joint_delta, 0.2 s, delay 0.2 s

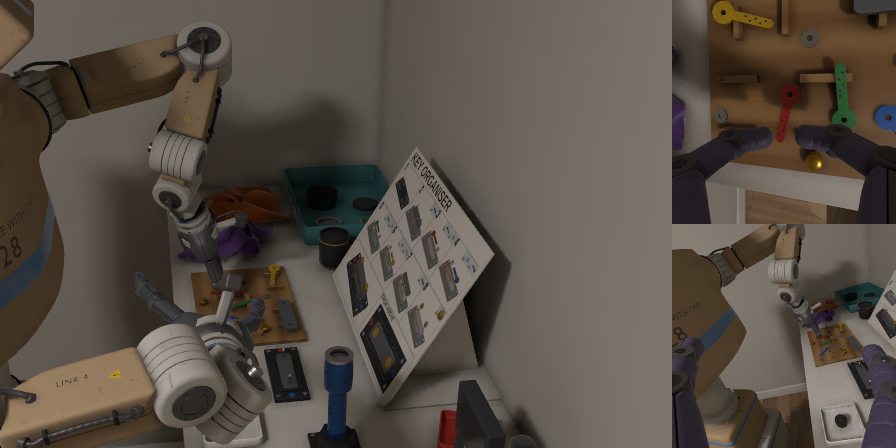R joints 78 51 -67 83 -56 70 153, 384 -162 1132, -29 95 -7, 91 26 -33, 126, tips 0 -74 146, 0 74 147. L joints 108 29 -132 135 -77 -22 -60, 318 342 864, 23 32 -92, 30 -92 -24, 16, tips 0 17 130, 0 -16 131. Torso joints 490. Base. Camera 587 -1134 1716, -4 90 -44, 100 6 3

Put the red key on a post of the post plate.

R500500500500500500500500 L499500504498500502372501t500500500i500500499 B500500500
